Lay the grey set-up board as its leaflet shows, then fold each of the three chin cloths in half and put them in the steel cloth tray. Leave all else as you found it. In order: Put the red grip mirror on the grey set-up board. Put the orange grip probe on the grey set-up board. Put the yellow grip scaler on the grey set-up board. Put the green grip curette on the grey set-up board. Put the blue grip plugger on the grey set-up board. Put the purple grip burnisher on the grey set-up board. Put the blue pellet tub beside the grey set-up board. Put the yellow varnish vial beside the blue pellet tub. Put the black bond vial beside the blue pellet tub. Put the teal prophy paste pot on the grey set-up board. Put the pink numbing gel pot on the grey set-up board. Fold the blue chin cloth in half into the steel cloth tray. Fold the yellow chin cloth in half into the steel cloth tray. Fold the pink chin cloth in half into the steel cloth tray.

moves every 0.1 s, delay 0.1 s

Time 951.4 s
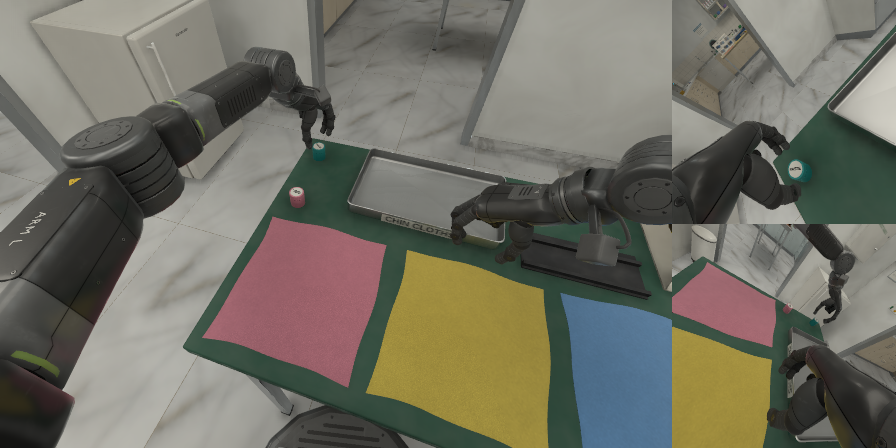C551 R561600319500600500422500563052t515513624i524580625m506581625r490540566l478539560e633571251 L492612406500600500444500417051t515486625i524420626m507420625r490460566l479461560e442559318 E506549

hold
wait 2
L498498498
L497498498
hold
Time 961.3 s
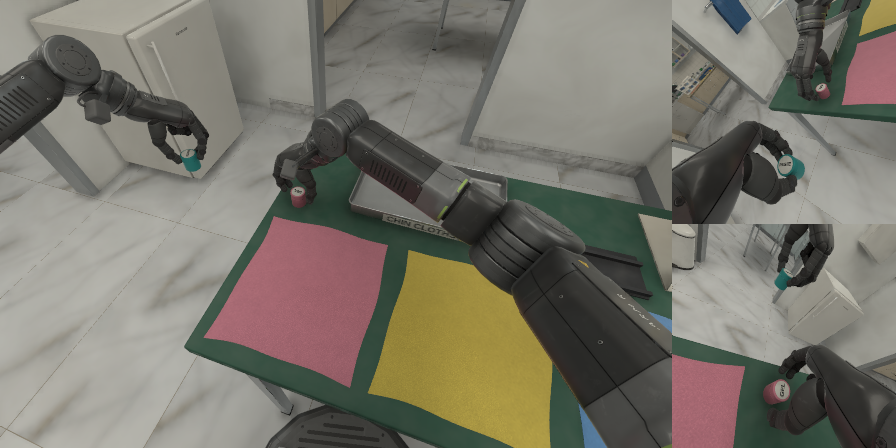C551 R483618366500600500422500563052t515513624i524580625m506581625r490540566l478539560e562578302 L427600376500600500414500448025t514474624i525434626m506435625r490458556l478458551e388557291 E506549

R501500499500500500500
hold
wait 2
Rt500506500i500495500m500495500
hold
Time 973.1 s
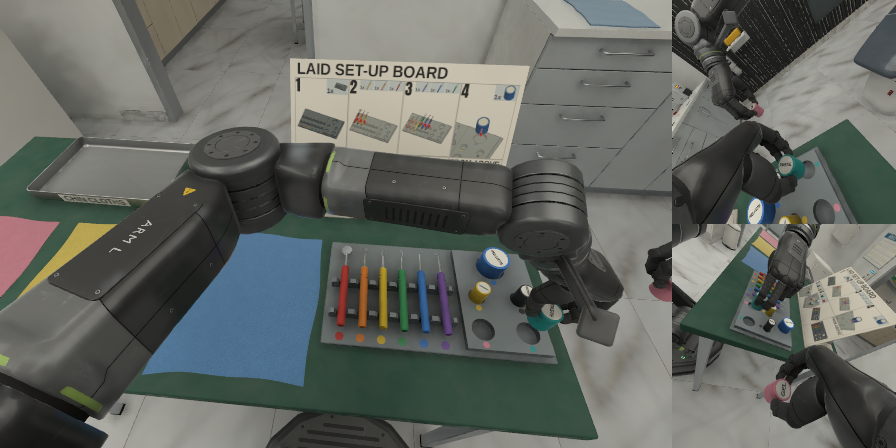C551 R628601302500600500410500544025t515526624i524566625m507566625r490542556l478542551e639546220 L577601292500600500400500502024t514474624i525434626m506435625r490457556l478458551e476559313 E506549

L502505499
L504508499500499500500
L504511499
L503511499
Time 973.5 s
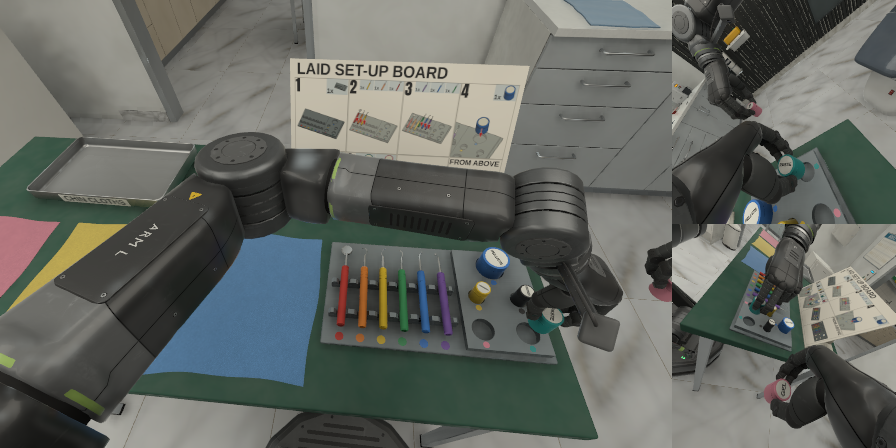C551 R628601302500600500410500544025t515526624i524566625m507566625r490542556l478542551e639546220 L578604291500600500400500501024t514474624i525434626m506435625r490457556l478458551e477560313 E506549

L501511499
L500511500
L499511500
L499509500
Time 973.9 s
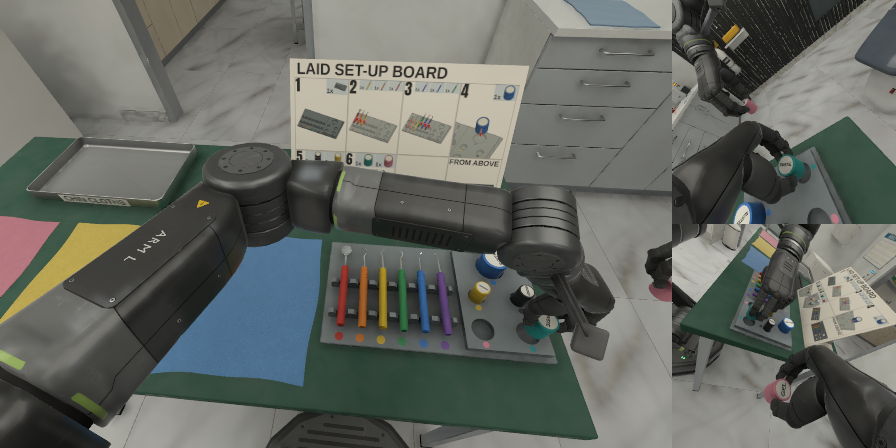C551 R628601302500600500410500544025t515526624i524566625m507566625r490542556l478542551e639546220 L579609291500600500400500501024t514474624i525434626m506435625r490457556l478458551e478563312 E506549

L498505500
L498503500
L499501499
hold
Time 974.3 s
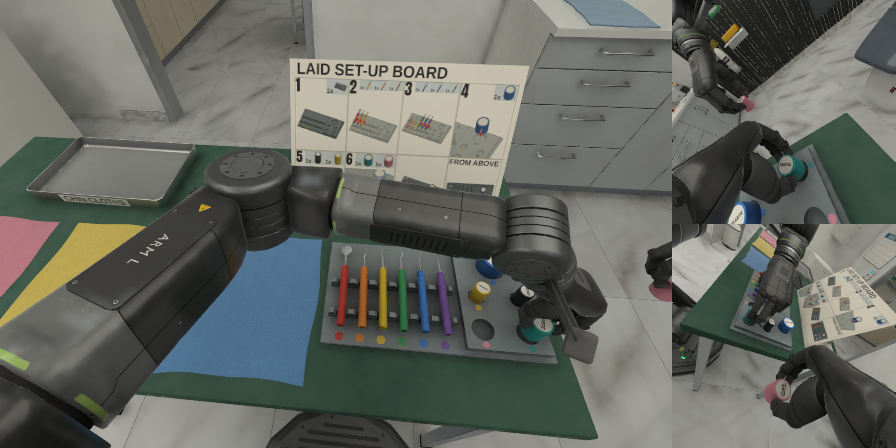C551 R628601302500600500410500544025t515526624i524566625m507566625r490542556l478542551e639546220 L579612291500600500400500501024t514474624i525434626m506435625r490457556l478458551e478565312 E506549

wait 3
L499500500
L498501500500500499500
Rt502514497i500494499m499492498r499501500 L498502500
L498502501500500499500
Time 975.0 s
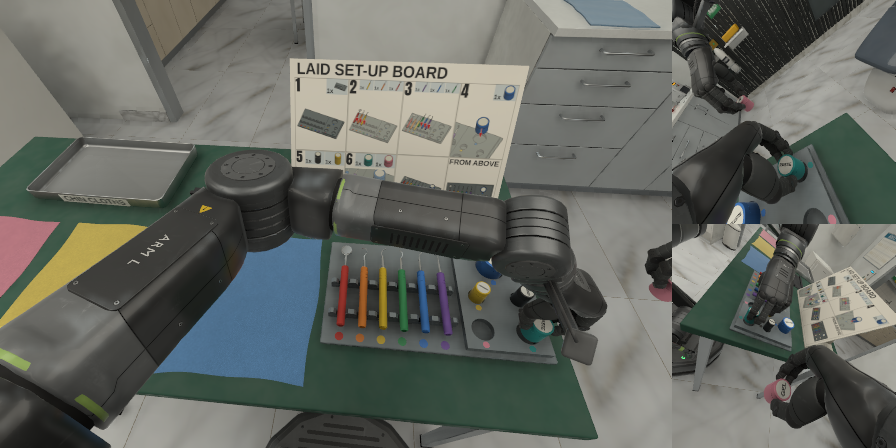C551 R628601302500600500410500544025t515526624i524566625m507566625r490542556l478542551e639546220 L579612291501600500400501501024t514474624i525434626m506435625r490457556l478458551e478565311 E506549

L499501501500500498500
L499501500
hold
hold
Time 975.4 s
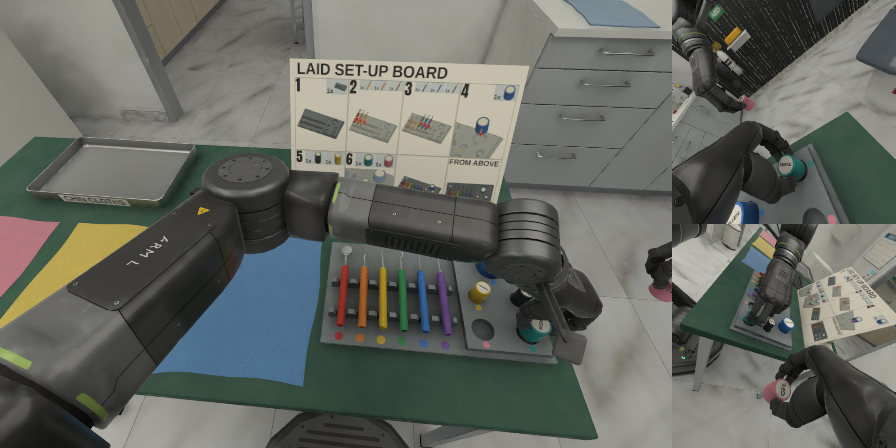C551 R628601302500600500410500544025t516526624i525566625m506565626r490543556l478542551e639546220 L579613292503600500400503501024t514474624i525434626m506435625r490457556l478458551e477566312 E506549

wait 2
L499499500
L499500500
L499501500
L499501499
L499501499
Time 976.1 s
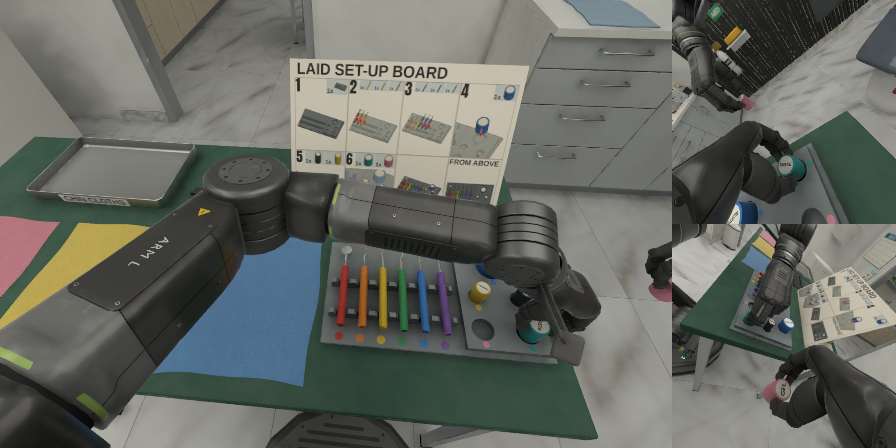C551 R628601302500600500410500544025t516526624i525566625m506565626r490543556l478542551e639546220 L579614292503600500400503501024t514474624i525434626m506435625r490457556l478458551e477567312 E506549

L499501499
Rt500514496i499493498 L499501500
hold
hold
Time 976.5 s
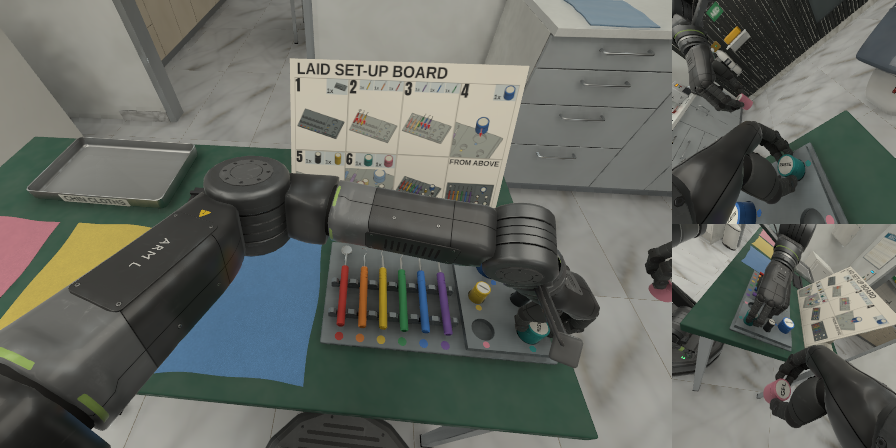C551 R628601302500600500410500544025t516526624i525566625m506565626r490543556l478542551e639546220 L579615292503600500400503501024t514474624i525434626m506435625r490457556l478458551e477567311 E506549

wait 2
L499500500
L499502500
L499503499
L499503499
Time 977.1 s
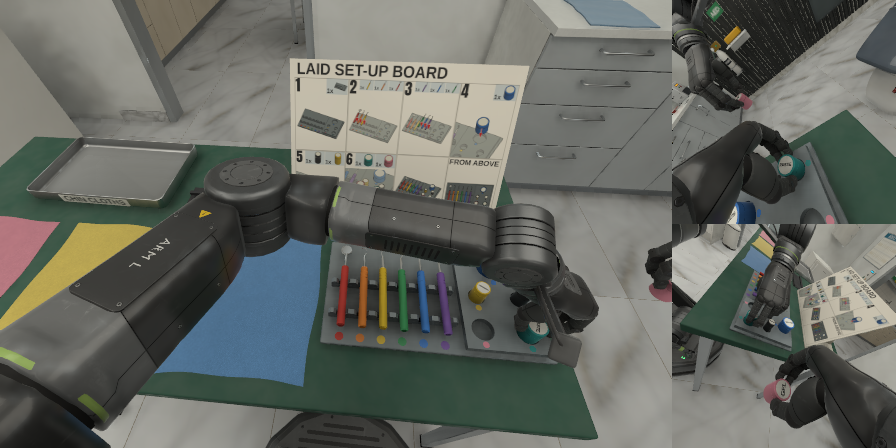C551 R628601302500600500410500544025t515526624i525566625m506565626r490543556l478542551e639546220 L579615292503600500400503501024t514474624i525434626m506435625r490457556l478458551e477568311 E506549

L499502499
L499501500
L499500500
hold
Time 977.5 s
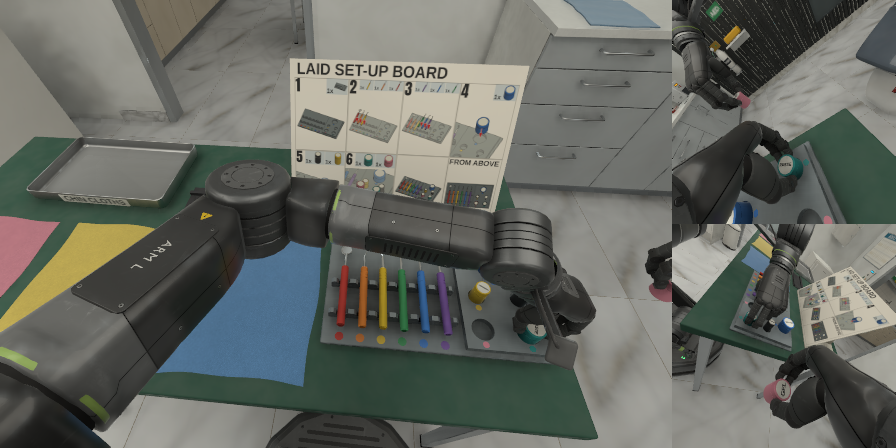C551 R628601302500600500410500544025t515526624i525566625m506565626r490543556l478542551e639546220 L579617292503600500400503501024t514474624i525434626m506435625r490457556l478458551e477568311 E506549

hold
Lt501489498i498508498m501503499
Lt500496499i499503499m500501499
Lt500501500i500499500m500499500
Lt500501500i500499500
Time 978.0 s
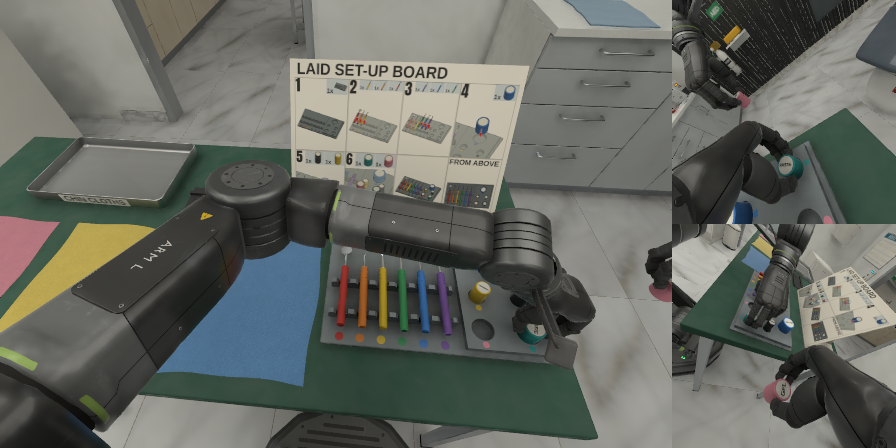C551 R628601302500600500410500544025t515526624i525566625m506565626r490543556l478542551e639546220 L579617292503600500400503501026t514475625i524434626m506435625r490457556l478458551e477569311 E506549

Lt500502500i500498500m500498500
Lt500502500i500498500m500497500
Lt501505500i500493500m500494500r500501501l500501501
Lt501507500i500492500m500491500r500502504
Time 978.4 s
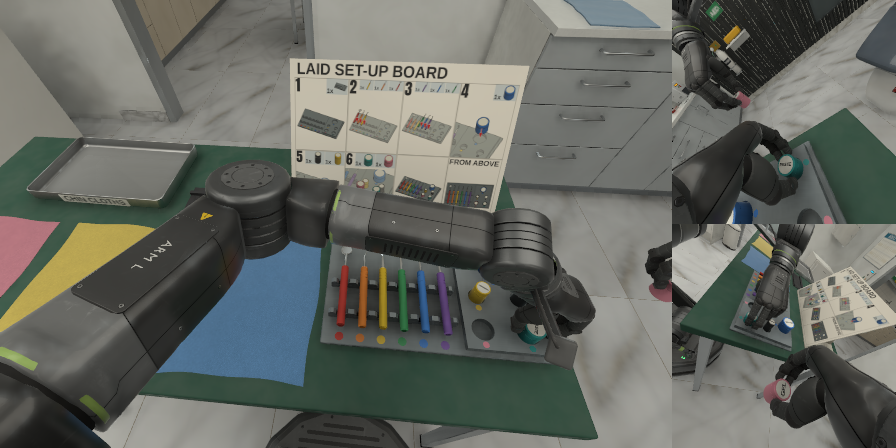C551 R628601302500600500410500544025t515526624i525566625m506565626r490543556l478542551e639546220 L579617292503600500400503501031t514477625i524431626m506432625r490457556l478458551e477569311 E506549

Lt501505500l501502505
Lr500501507l501501504
hold
Li499500499r500500504l500500502
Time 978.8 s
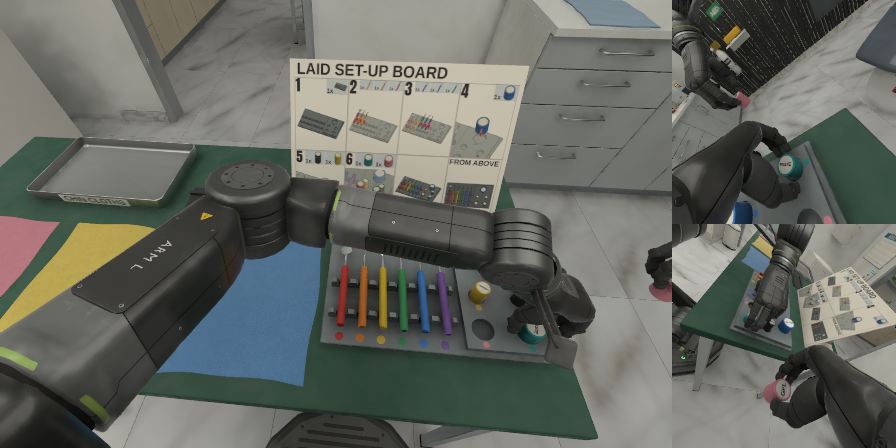C551 R628601302500600500410500544025t515526624i525566625m506565626r490543556l478542551e639546220 L579617292503600500400503501044t515483625i524423626m506424625r490460563l479460555e477569311 E506549

Lr500500502
Ll500500502
Lr500500501l500500502
hold
Ll500500501
hold
L499493500l501500501
L499486500
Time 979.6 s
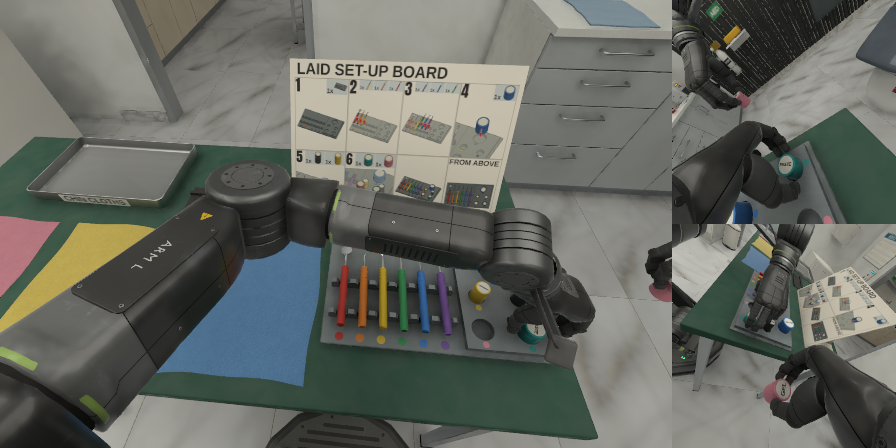C551 R628601302500600500410500544025t515526624i525566625m506565626r490543556l478542551e639546220 L579617292503600500400503501045t515483625i524424625m506424625r490460566l478460559e477569311 E506549

L499473499
L497463499e502478504
L489463499e495477506
L479472500e485474509
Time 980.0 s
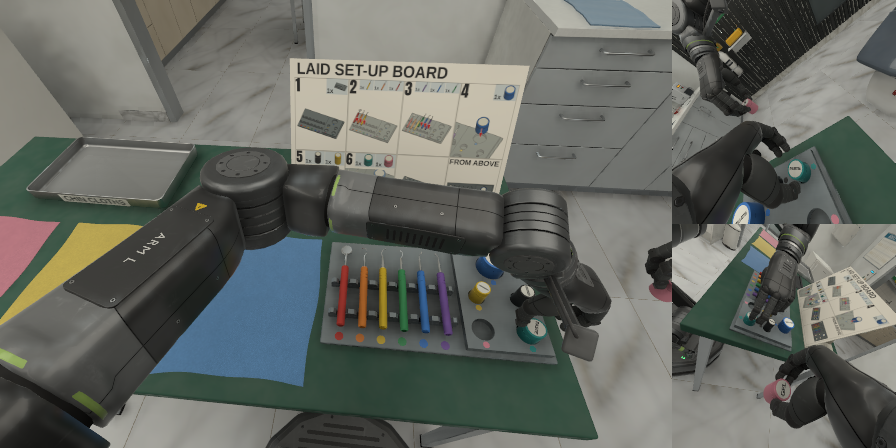C551 R628601302500600500410500544025t515526624i525566625m506565626r490543556l478542551e639546220 L579607291503600500400503501045t515483625i524424625m506424625r490460566l479460559e477563312 E506549

Rt499514497i498493498m500492497 L467483499500501501500e474476511
L457492499500502501500e466485511
L453496498499502501500e462495509
L452498498499502501500e460498507
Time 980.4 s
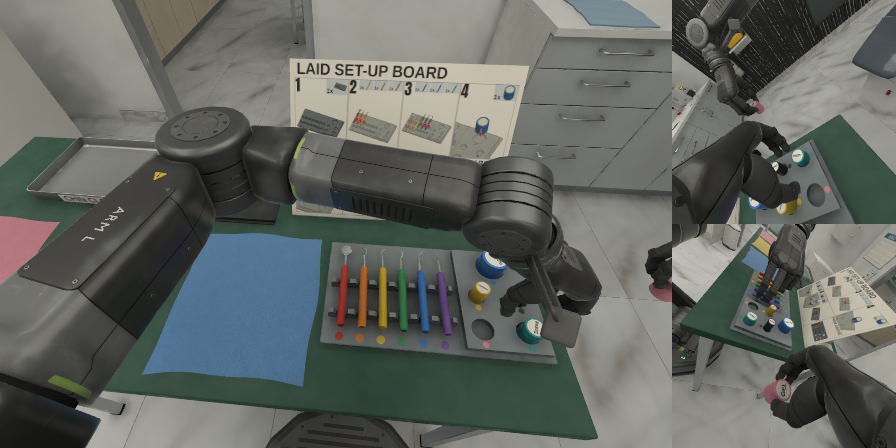C551 R628601302500600500410500544025t514526624i524565625m506565626r490543556l478542551e639546220 L567599291502600500400502502045t515483625i524424625m506424625r490460566l479460559e466554317 E506549

L453497498500502501500
L453498499500502502500
Rt502514496 L453497499e459505500
L453497499500502501500e458507497
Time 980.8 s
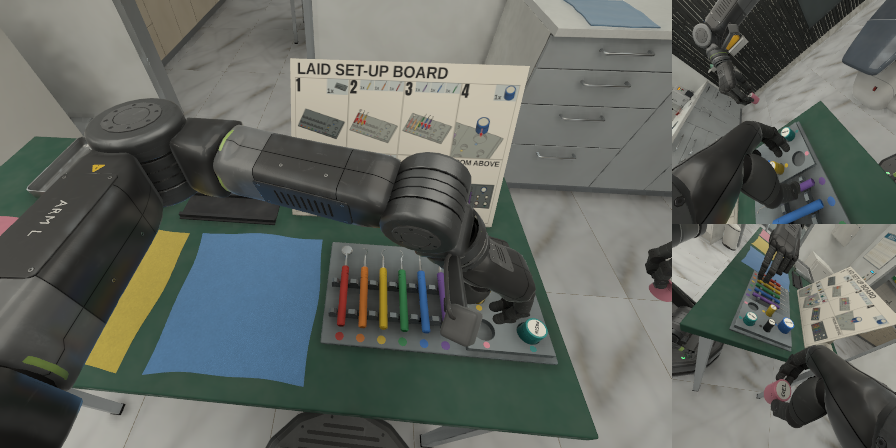C551 R628601302500600500410500544025t514526624i524565625m506565626r490543556l478542551e640546220 L547598291501600500400501505045t515483625i524424625m506424625r490460566l479460559e448554319 E506549

L452499499500502501500e455505495
L454499500500502501500e457501492
L459500501499502501500e460500491
L467499501499502500500
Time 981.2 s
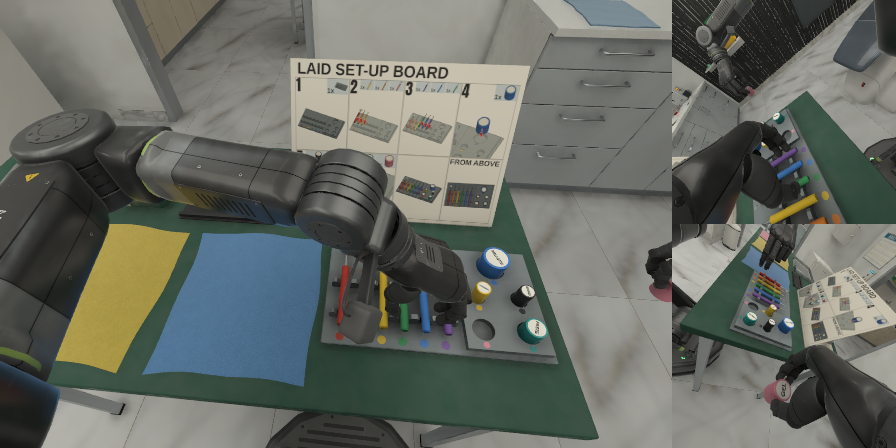C551 R628601302500600500410500544025t515526624i524566625m506565626r490543556l478542551e640546220 L528598291500600500400500507045t515483625i524424625m506424625r490460566l479460559e429556317 E506549

L476500500
L485499500500501500500
L493500500
hold
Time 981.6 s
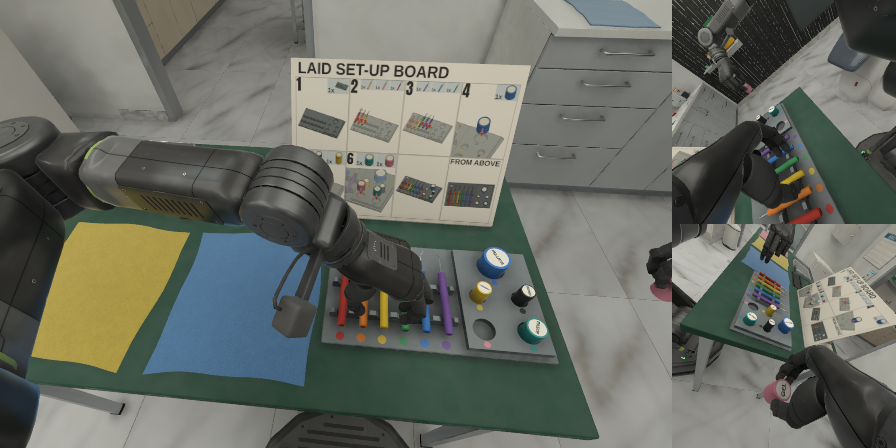C551 R628601302500600500410500544025t515526624i524566625m506565626r490543556l478542551e640546220 L518597291501600500400501509045t515483625i524424625m506424625r490460566l479460559e418556313 E506549

hold
R494499499
R487499498500499500500
R477499497500498500500
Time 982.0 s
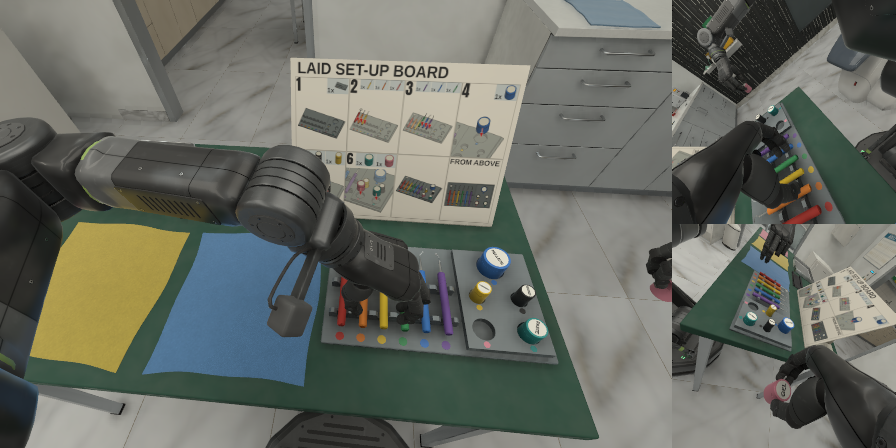C551 R627601302500600500410500544025t515526624i524565625m506565626r490543556l478542551e640546219 L517598291500600500400500509045t515483625i524424625m506424625r490460566l479460559e417556313 E506549

R468499495500497500500
R463499494500497500500
R461499494500497500500
R460499494500497500500 L499499500
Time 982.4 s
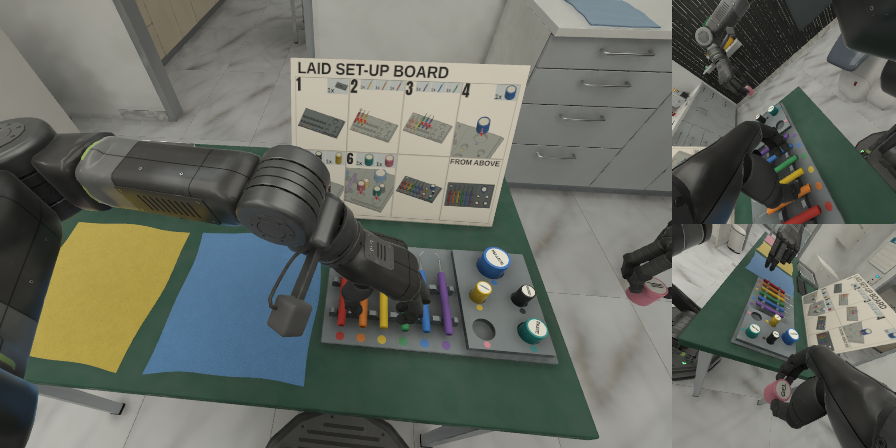C551 R616601300500600500409500540025t515526624i524566625m506565626r490543556l478542551e640544218 L517598291500600500400500509045t515483625i524424625m506424625r490460566l479460559e417556313 E506549

R461499494500496500500
R460499494501496500500
R461499495501497500500
R461499494500497501500
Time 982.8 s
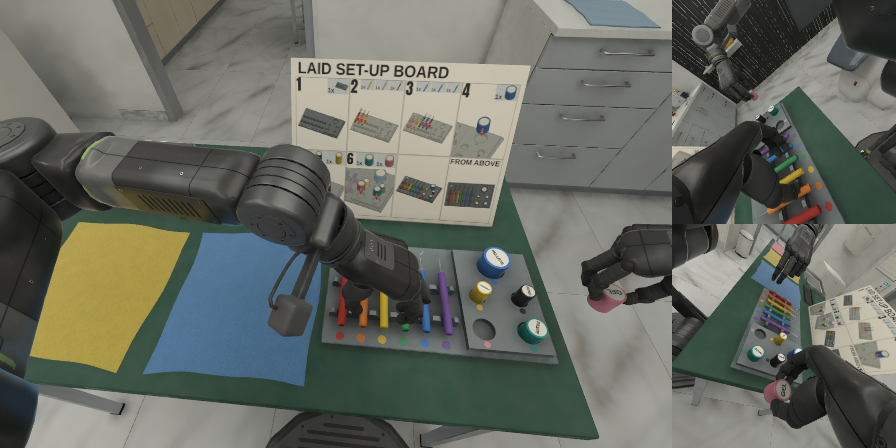C551 R600601298501600500407501535025t515526624i524566625m506565626r490543556l478542551e640544218 L517598291500600500400500509045t515483625i524424625m506424625r490460566l479460559e417556313 E506549

R460499494500497501500
R461499494500497500500
R460499495500497500500
R460500495500496500500
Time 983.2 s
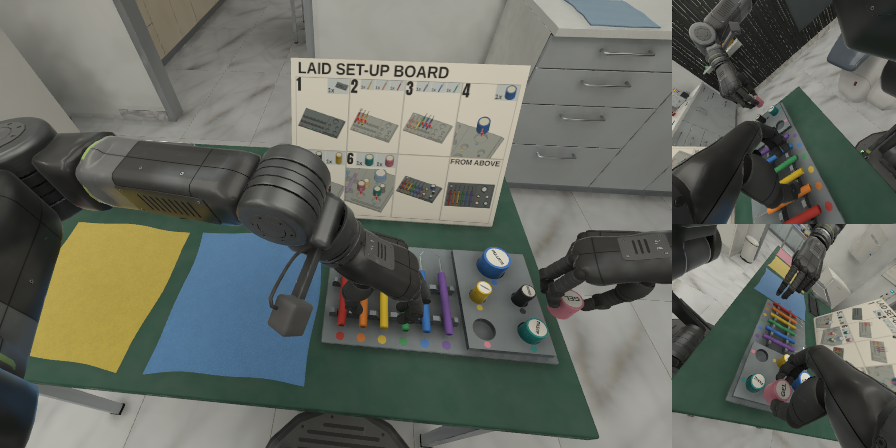C551 R584601295501600500405500532025t515526624i524566625m506565626r490543556l478542551e640548222 L518598291500600500400500509045t515483625i524424625m506424625r490460566l479460559e418556313 E506549

R462502495
R464507495500498501500
R468512496
R478518497500499500500
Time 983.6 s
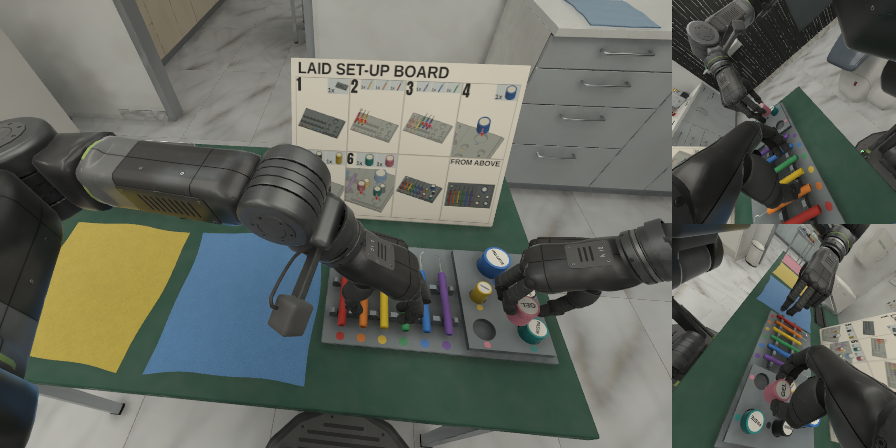C551 R568603293500600500404500528025t515526624i524566625m506565626r490543556l478542551e640558230 L518598291500600500400500509045t515483625i524424625m506424625r490460566l479460559e418556313 E506549

R487520499
R494516499
R498510500
R499505500
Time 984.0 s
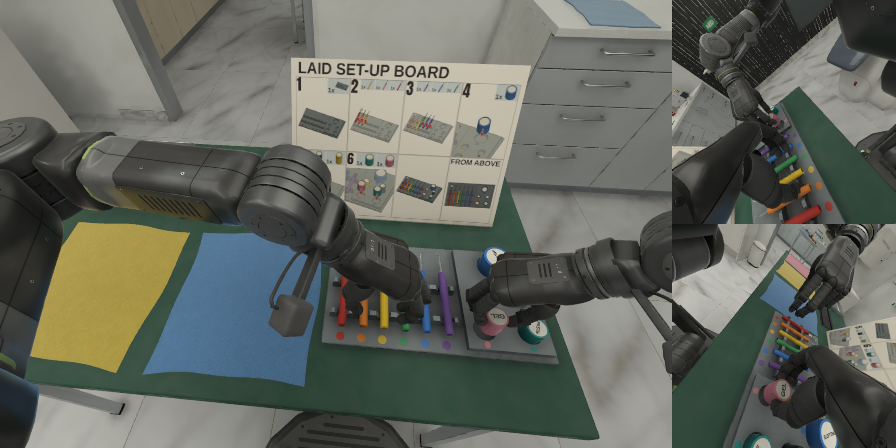C551 R562610293500600500404500527025t515526624i524566625m506565626r490543556l478542551e639564233 L518598291500600500400500509045t515483625i524424625m506424625r490460566l479460559e418556313 E506549

hold
hold
hold
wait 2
R499500500501500500500
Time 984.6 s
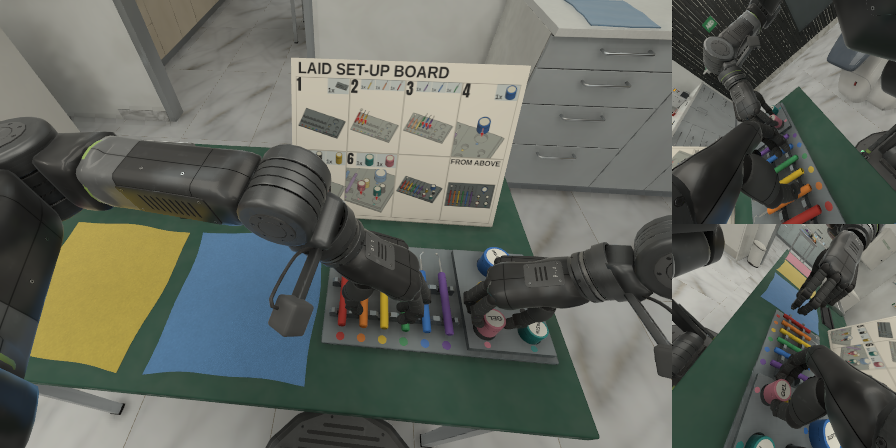C551 R562612293500600500404500527025t515526624i524566625m506565626r490543556l478542551e639565233 L518598291500600500400500509045t515483625i524424625m506424625r490460566l479460559e418556313 E506549

R499501500
R499502499
R498502499
R498502500501500500500
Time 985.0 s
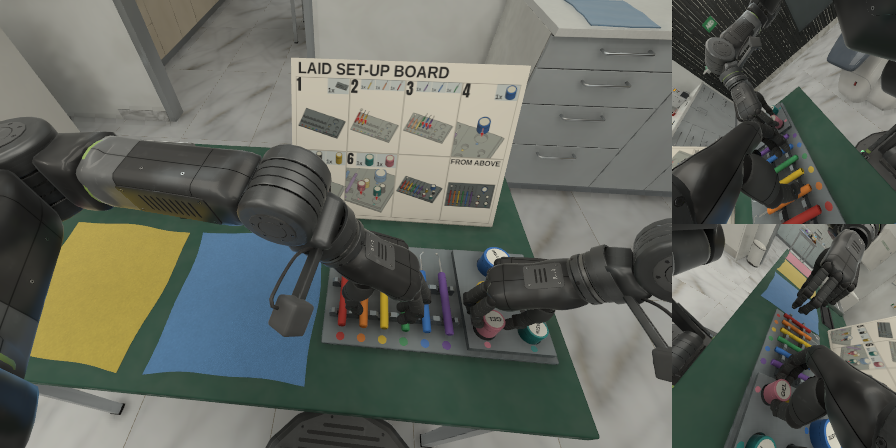C551 R562613293500600501404500527025t515526624i524566625m506565626r490543556l478542551e639564233 L518598291500600500400500509045t515483625i524424625m506424625r490460566l479460559e418556313 E506549

R498501500
hold
hold
R499499500
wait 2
R499500500
hold
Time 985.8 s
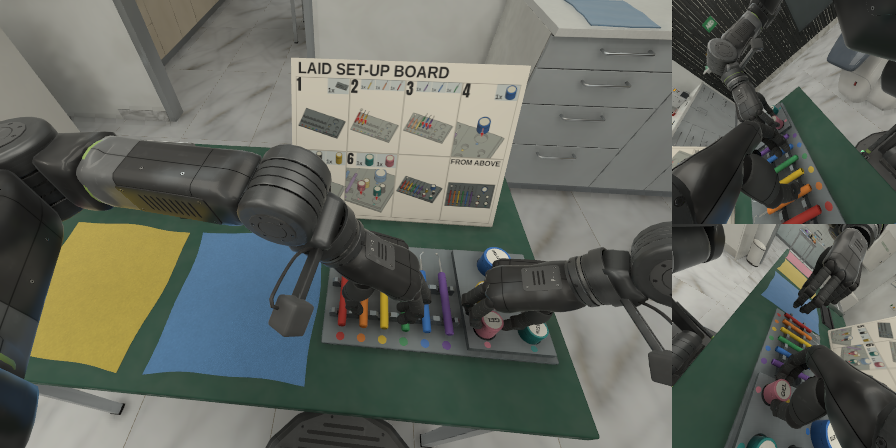C551 R562613293500600502404500527025t515526624i524566625m506565626r490543556l478542551e639565233 L518598291500600500400500509045t515483625i524424625m506424625r490460566l479460559e418556313 E506549

R499501499
R499501499
R499501500
R500501500
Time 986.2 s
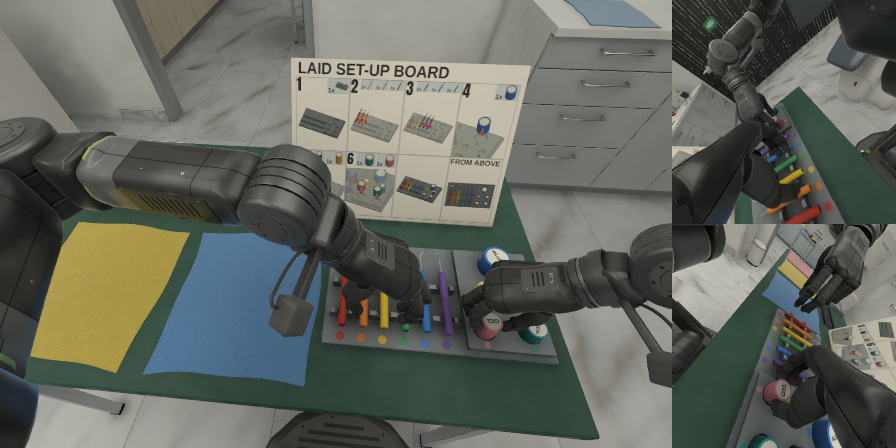C551 R562614293500600502404500527025t515526624i524566625m506565626r490543556l478542551e639565232 L518598291500600500400500509045t515483625i524424625m506424625r490460566l479460559e418556313 E506549

hold
hold
hold
R499500500
hold
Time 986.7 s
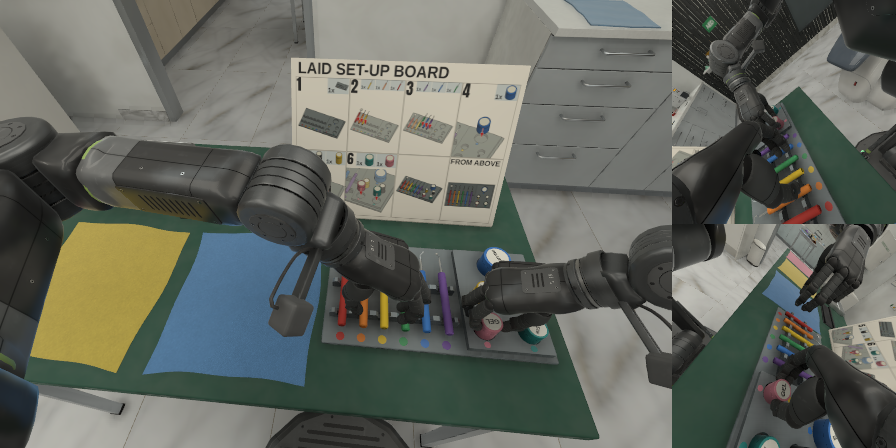C551 R562615293500600502404499527025t515526624i524566625m506565626r490543556l478542551e639565232 L518598291500600500400500509045t515483625i524424625m506424625r490460566l479460559e418556313 E506549

R498502500
R498503500
R499503500
R499502500
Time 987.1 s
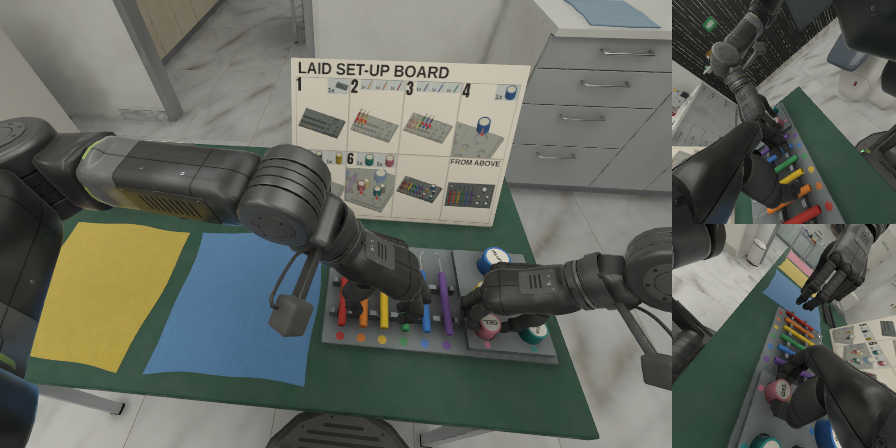C551 R562616293500600502404499527025t515526624i524566625m506565626r490543556l478542551e639565232 L518598291500600500400500509045t515483625i524424625m506424625r490460566l479460559e418556313 E506549

R499501499
R499500499
hold
hold
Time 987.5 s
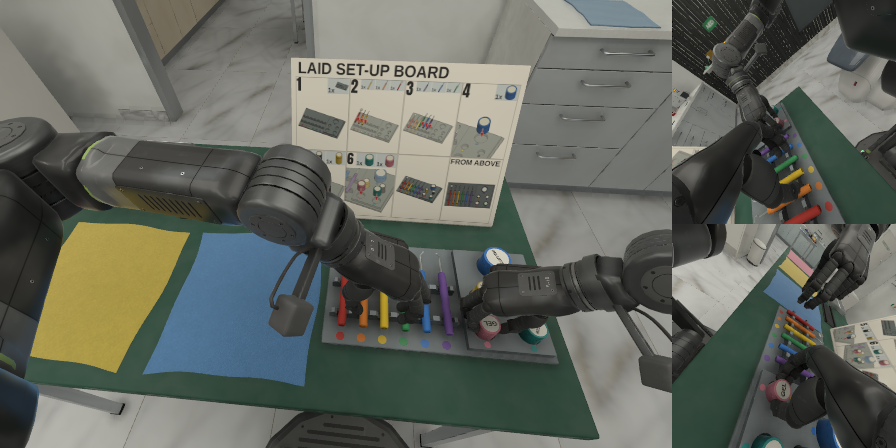C551 R562617293500600502404500527025t515526624i524566625m506565626r490543556l478542551e639565232 L518598291500600500400500509045t515483625i524424625m506424625r490460566l479460559e418556313 E506549

Rt500507499i500497499m500496498
Rt500501500i500499500m500499500
Rt500499500i500501500m500501500
Rt500499500i500502500m500502500
R499500500t500498500i500503500m500502500
Rt500498500i500503500m500503500
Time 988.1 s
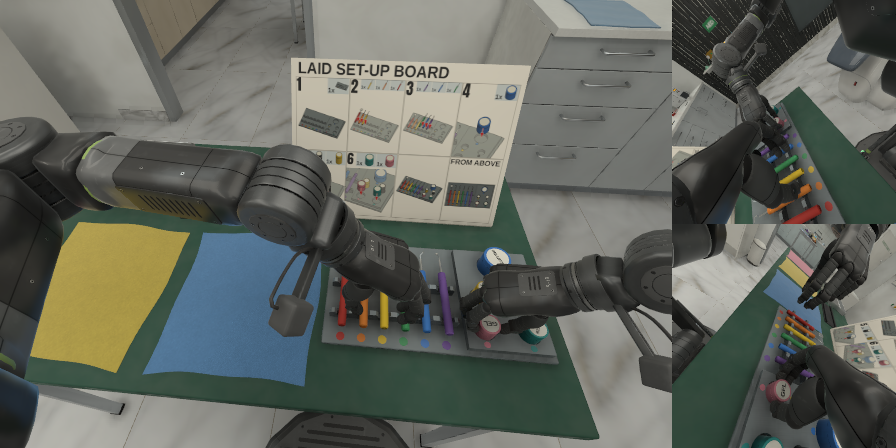C551 R562617293500600502404500527028t515524624i524567625m506567626r490543556l478542551e639565232 L518598291500600500400500509045t515483625i524424625m506424625r490460566l479460559e418556313 E506549

Rt500493500i500507500m500509500r500498503l501498502
Rt500495500r501497504l500499502
Ri500505500r500499506l501498505
Rm500501500r500500504l500499504
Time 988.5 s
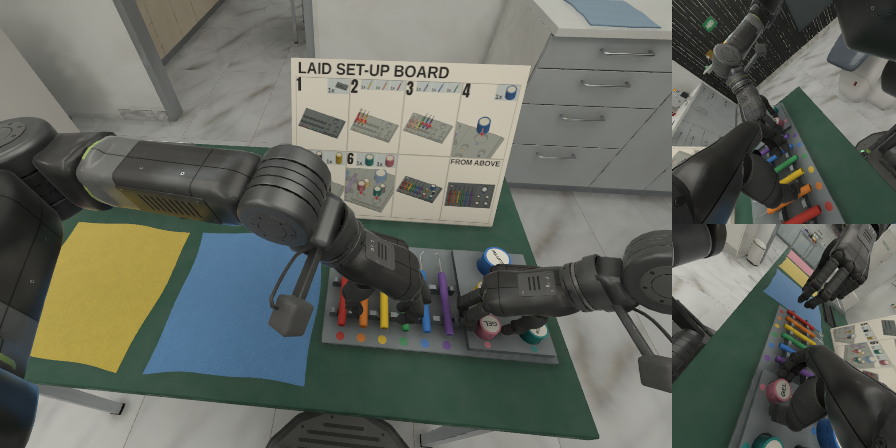C551 R562617293500600502404500527041t514518625i524574625m506575626r490541559l478541553e639565232 L518598291500600500400500509045t515483625i524424625m506424625r490460566l479460559e418556313 E506549

Rr500500502
Rr500500502l500500502
Rr500500502
Rr500500502l501500502
Rr500500502
Rl500500501
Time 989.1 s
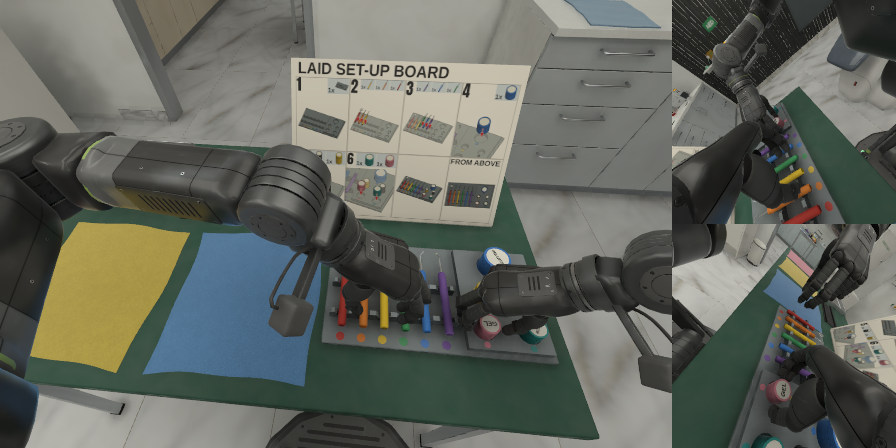C551 R562617293500600502404500527044t514517624i524576625m506576626r490541565l479539558e639565232 L518598291500600500400500509045t515483625i524424625m506424625r490460566l479460559e418556313 E506549

Rl500500501
R499496500
R499493500
R499485500
R499476500
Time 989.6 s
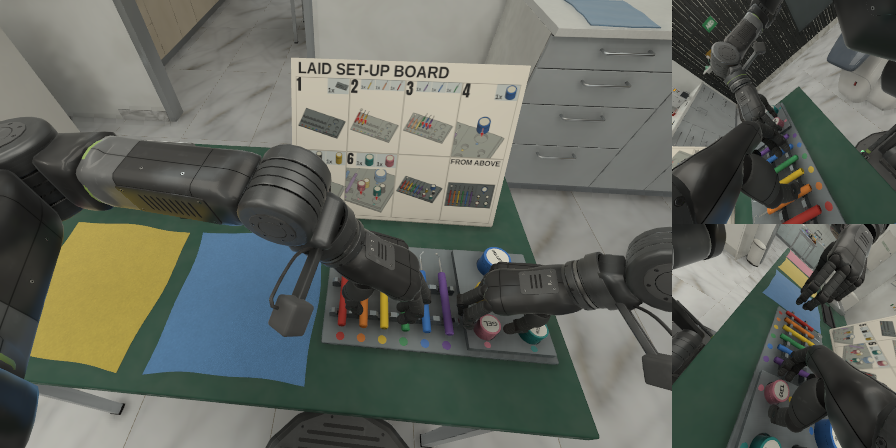C551 R562615293500600502404499527044t514517624i524576625m506576626r490541566l478539559e639565232 L518598291500600500400500509045t515483625i524424625m506424625r490460566l479460559e418556313 E506549

R499469500
R499467499
R499469499
R499473500
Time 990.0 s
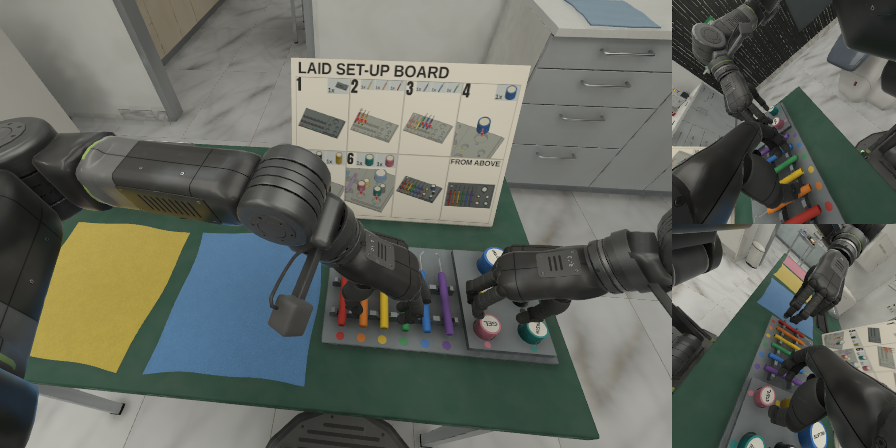C551 R562603293500600502404499527044t514517624i524576625m506576626r490541566l478539559e639562233 L518598291500600500400500509045t515483625i524424625m506424625r490460566l479460559e418556313 E506549

R499480500
R499486500
R499492500
hold
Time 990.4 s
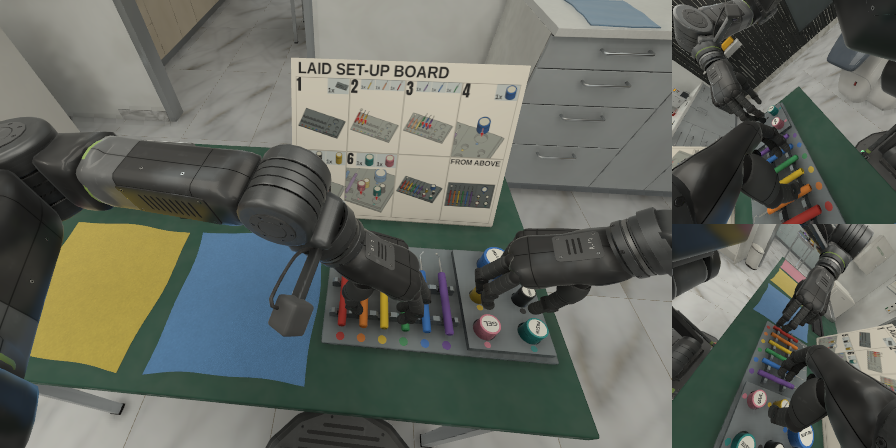C551 R562595293500600502404499527044t514517624i524576625m506576626r490541566l478539559e639561234 L518598291500600500400500509045t515483625i524424625m506424625r490460566l479460559e418556313 E506549

hold
hold
B499503500
B496512500
B491526500
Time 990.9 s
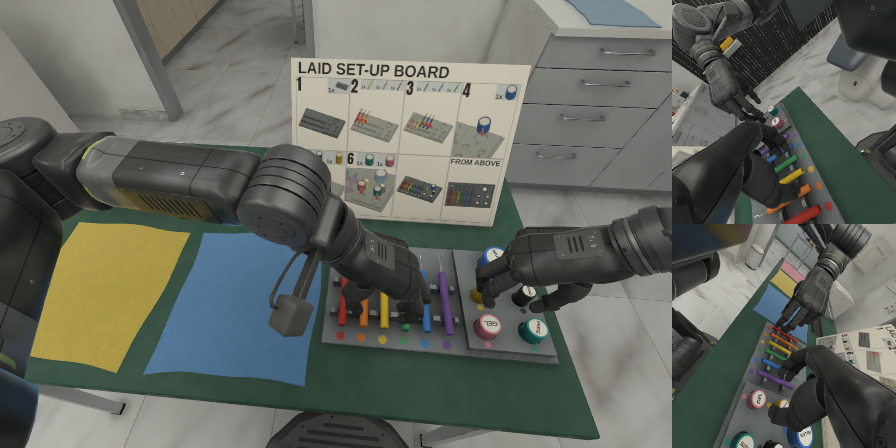C551 R562595293500600502404499527044t514517624i524576625m506576626r490541566l478539559e639561235 L517598291500600500400500509045t515483625i524424625m506424625r490460566l479460559e417556313 E506549

B486540500
B482550501
B480556501
B479559500
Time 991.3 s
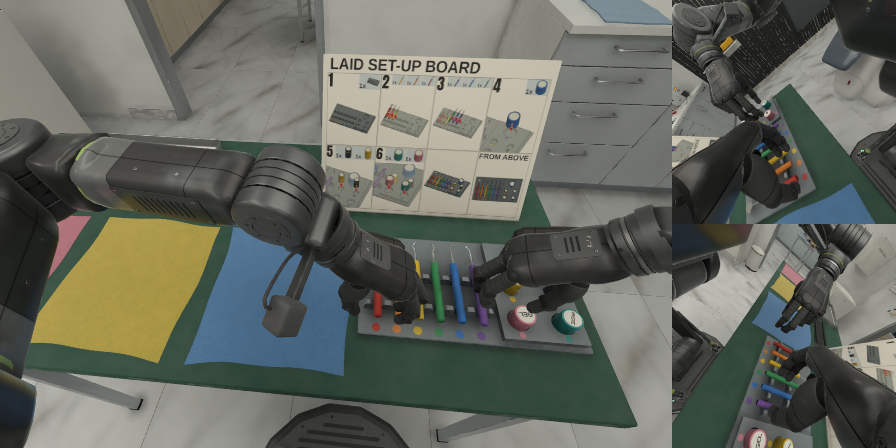C551 R561595293500600502404500527044t514517624i524576625m506576626r490541566l478539559e641562236 L517597291501600500400501509045t515483625i524424625m506424625r490460566l479460559e419556313 E506549

B479559500
B481553500
B483546500
B487535500
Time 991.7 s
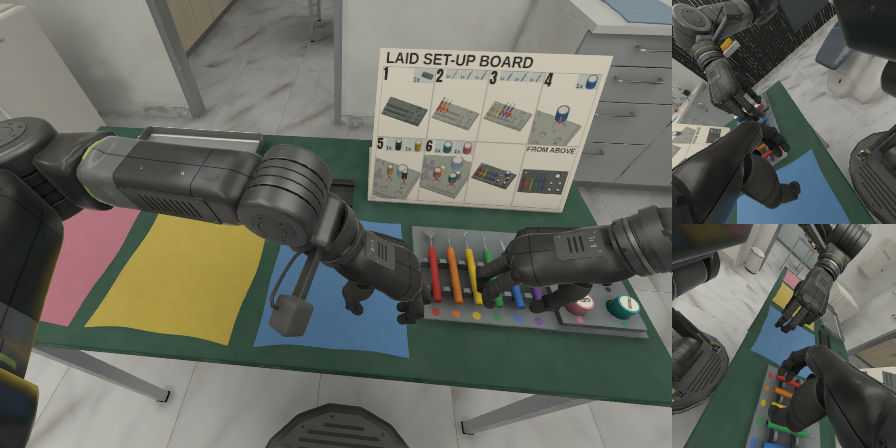C551 R562595293500600502404500527044t514517624i524576625m506576626r490541566l478539559e643561235 L518597291501600500400501509045t515483625i524424625m506424625r490460566l479460559e421556314 E506549

B493521501
hold
R504501502
hold
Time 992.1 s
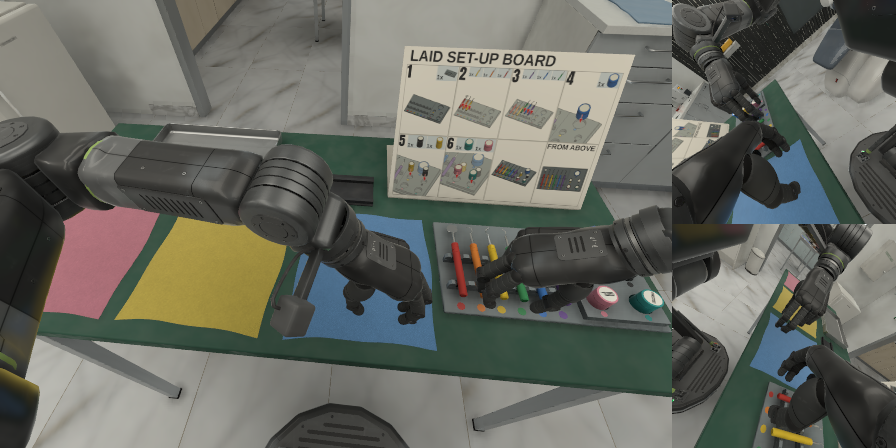C551 R563595293500600502404500527044t514517624i524576625m506576626r490541566l478539559e641561235 L519597291501600500400501509045t515483625i524424625m506424625r490460566l479460559e420556314 E506549

hold
L496499499500500500500
L496499499
hold
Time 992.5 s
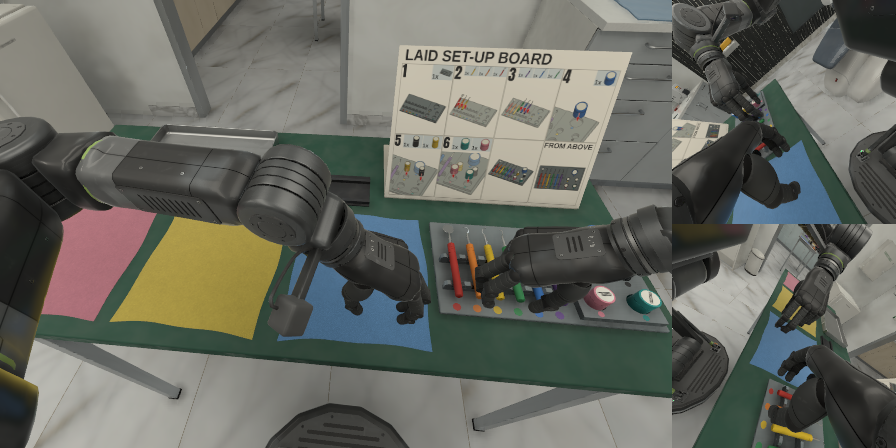C551 R562595293500600502404500527044t514517624i524576625m506576626r490541566l478539559e639561235 L517598291500600500400500509045t515483625i524424625m506424625r490460566l479460559e418556313 E506549

hold
hold
hold
R497499501500502500500t501499500i500501500m500501500 L497499501500498500500t500501500i500499500m500499500
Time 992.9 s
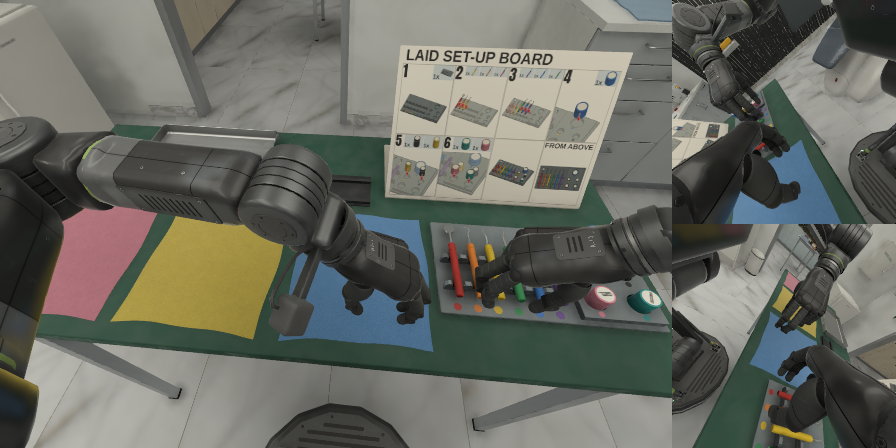C551 R562595293500600502404499527044t514517624i524576625m506576626r490541566l478539559e639561235 L518598291500600499400500509045t515483625i524424625m506424625r490460566l479460559e418556313 E506549

R495500502500504500500t501494500i500506500m500506500 L495500503500495500500t500507500i500493500m500493500
R493501505500507500500t500490500i500510500m500510500 L492501507500491500500t500509500i500490500m500490500
R491501507500511500500 L489501509500488500500
R490502509500513500500 L488501511500486500500
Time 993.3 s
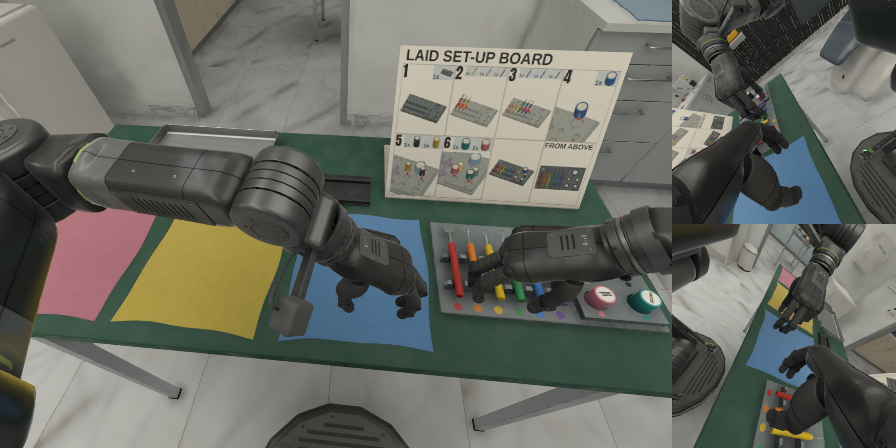C551 R560596294500600502406499534058t515510625i524584625m506584626r490541566l478539559e639562236 L516598293500600499400500500060t515490625i524415625m506415625r490460566l479460559e416556313 E506549

R489502509500514500500 L487501512500485500500
R489502509500514500500 L487501512500484500500
R489502509500514500500 L487501511500485500500
R489502509500513500500 L487501511500485500500
